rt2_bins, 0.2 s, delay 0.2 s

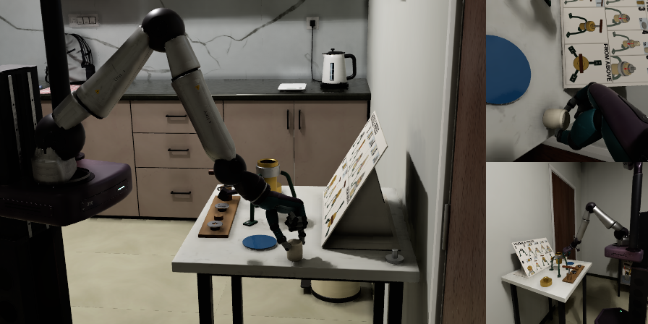R 582 179 44, 46 -23 -86, 45 90 0, 19, tips 15 22 124, 16 69 125, 7 43 71, -10 40 63, -21 39 57. Base. Camera 1043 -1085 630, -41 87 -28, 91 42 -3

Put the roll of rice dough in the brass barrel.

0 127 129 142 128 128 130 245 127 126 128 127 130 128 128 128 126 128 129 127 128 128 128 128 128 128
